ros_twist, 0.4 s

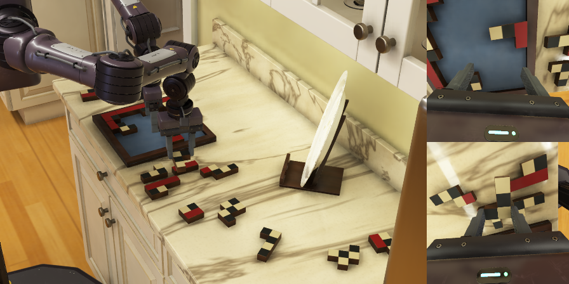R 441 -278 79, 0 0 -100, -99 12 0, 46. L 421 -92 80, 0 0 -100, -13 -99 0, 86. Base. Camera -33 -1680 1096, 31 77 -55, 93 -37 0

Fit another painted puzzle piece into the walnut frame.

right_twist: {linear: {x: 0.000, y: 0.004, z: 0.001}, angular: {x: 0.00, y: 0.00, z: 0.00}}
right_gripper: {position: 0.036}
left_twist: {linear: {x: 0.000, y: 0.004, z: 0.000}, angular: {x: -0.01, y: 0.00, z: 0.00}}
left_gripper: {position: 0.086}
cmd_vel: {linear: {x: 0.001, y: -0.109}, angular: {z: 0.100}}
